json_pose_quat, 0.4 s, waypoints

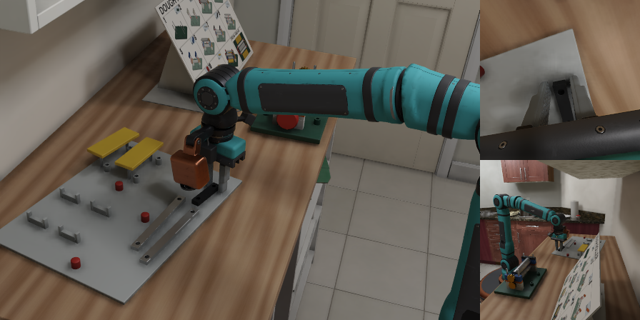R 632 -22 23, 0 0 -100, -100 7 0, 27. Camera 91 934 807, 38 -74 -55, -87 -49 6
{"arm": {"position": [0.632, -0.022, 0.023], "rotation": [0.000, -0.680, 0.733, -0.001], "gripper": 0.027}}

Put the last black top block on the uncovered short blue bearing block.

{"arm": {"position": [0.633, -0.022, 0.021], "gripper": 0.000}}
